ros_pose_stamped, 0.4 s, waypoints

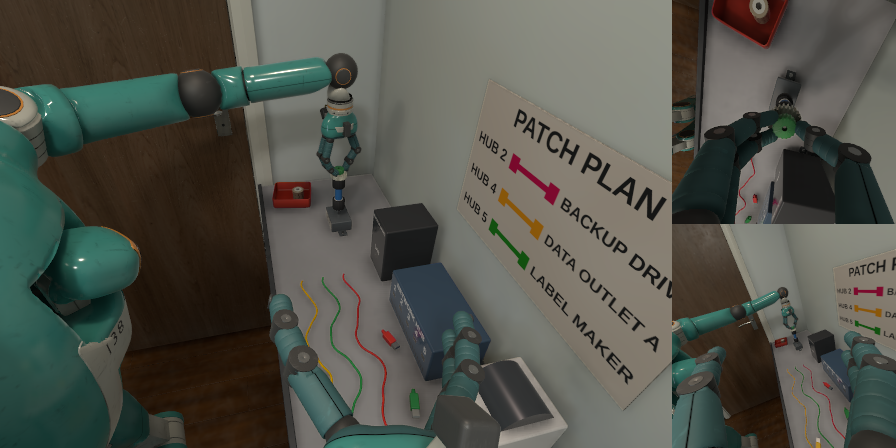R 404 -260 1166, 32 94 -7, 91 -33 -25, 126, tips 0 -75 146, 12 74 147, -12 74 147. L 619 356 939, -1 2 -100, 99 10 0, 16, tips 0 20 145, 12 -14 146, -12 -13 147. Base. Camera 309 -419 1411, 29 73 -62, 93 -36 0
right_pose: {position: {x: 0.4041, y: -0.2596, z: 1.1657}, orientation: {x: -0.644, y: -0.349, z: -0.500, w: 0.462}}
right_gripper: {position: 0.1261}
right_thumb: {thumb_x: 0.0000, thumb_y: -0.0749, thumb_z: 0.1456}
right_index: {index_x: 0.0115, index_y: 0.0736, index_z: 0.1467}
right_middle: {middle_x: -0.0115, middle_y: 0.0736, middle_z: 0.1467}
left_pose: {position: {x: 0.6187, y: 0.3556, z: 0.9386}, orientation: {x: -0.670, y: -0.742, z: -0.006, w: 0.010}}
left_gripper: {position: 0.0164}
left_thumb: {thumb_x: 0.0000, thumb_y: 0.0197, thumb_z: 0.1452}
left_index: {index_x: 0.0115, index_y: -0.0141, index_z: 0.1462}
left_middle: {middle_x: -0.0115, middle_y: -0.0134, middle_z: 0.1465}
base: {forward: 0.0000, left: 0.0000, turn_left: 0.000}

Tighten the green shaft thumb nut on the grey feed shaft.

right_pose: {position: {x: 0.4042, y: -0.2596, z: 1.1657}, orientation: {x: -0.644, y: -0.349, z: -0.500, w: 0.462}}
left_pose: {position: {x: 0.6189, y: 0.3556, z: 0.9387}, orientation: {x: -0.598, y: -0.801, z: -0.009, w: 0.010}}
left_gripper: {position: 0.0232}
left_thumb: {thumb_x: 0.0000, thumb_y: 0.0236, thumb_z: 0.1455}
left_index: {index_x: 0.0115, index_y: -0.0182, index_z: 0.1464}
left_middle: {middle_x: -0.0115, middle_y: -0.0177, middle_z: 0.1468}
base: {forward: 0.0000, left: 0.0001, turn_left: 0.000}
